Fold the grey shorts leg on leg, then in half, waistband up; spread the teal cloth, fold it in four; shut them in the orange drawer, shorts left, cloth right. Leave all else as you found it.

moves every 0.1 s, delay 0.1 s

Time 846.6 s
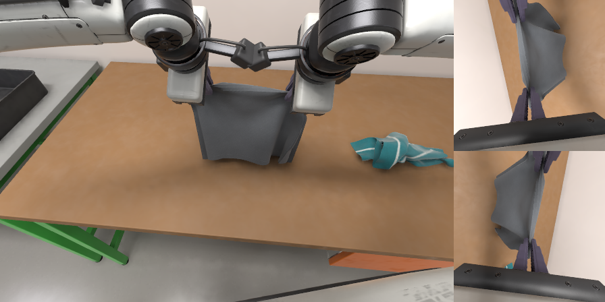C552 R535572348508577563509436576008e604527304 L490572354507577563491563423007e412519290 E491552

R489498517500498500500 L488499513500498500500 B485500490
R488499517501498500500 L488499513500498500500 B485501490
R488499517501498500500 L487499514501498500500 B484501489
R488499517501498500500 L487499514501498500500 B484500489
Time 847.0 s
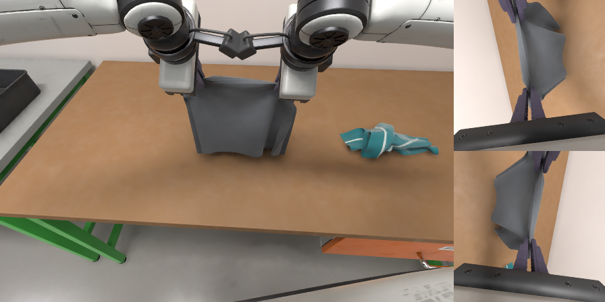C552 R530571356507577564507436577008e600526306 L485571359505577563493563423007e411519290 E491552

R488500518500498501500 L488500514500498500500 B483500488
R488500518500498501500 L488500514500498500500 B483500488
R487499518501497500500 L486499514500497500500 B483500488
R486499518501497500500 L485499515501497500500 B483500488
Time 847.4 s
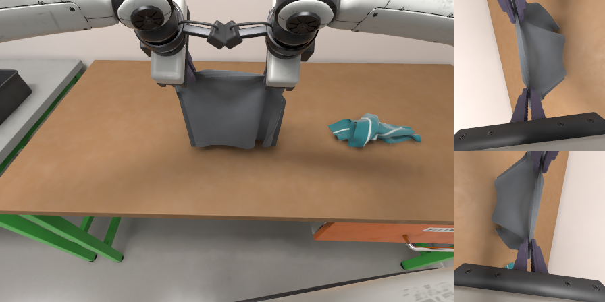C552 R524571364504577563505437577008e595526309 L479572366503578563496563423007e409520290 E491552

R486500518501498500500 L486499515501498500500 B483500488
R485499517501498500500 L485499514500498500500 B483500488
R485499517501497500500 L484499514500497500500 B483500488
R485499517 L484500513 B483500488
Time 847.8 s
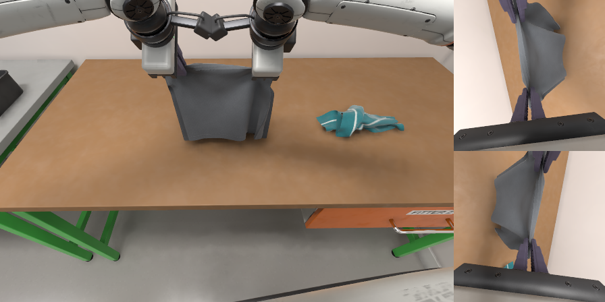C552 R518571371502577564501436577008e589527312 L473571372501578563499563422007e408521289 E491552

R485499517501498500500e486497505 L485499513501498501500e499498499 B483500489
R485499517500497500500 L484499513501497501500 B483501489
R485499517500497501500 L485499512501497500500 B484501489
R485500516501498501500 L485500512500498500500 B484500488
